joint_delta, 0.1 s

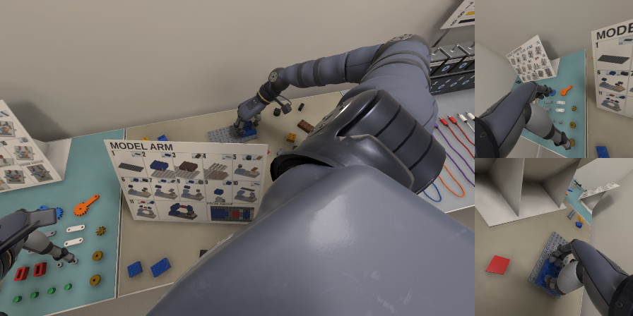R joints 18 79 -53 89 125 -42 -86, 392 -423 48, 0 0 -100, 44 90 0, 28, tips 15 27 124, 23 70 125, 6 70 125, -10 40 66, -21 39 60. L joints 17 25 -21 144 16 -115 36, 404 177 249, 0 0 -100, -100 0 0, 96, tips 15 12 123, 21 -106 124, 4 -106 125, -13 -107 122, -28 -104 102. Torso joints 834. Base. Head -46 62. Camera 95 -47 687, 33 -34 -88, -72 -69 0

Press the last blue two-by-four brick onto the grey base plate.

R499498500498500500498497t500498501i500500500m500499500r500501500l500500500 B500500500
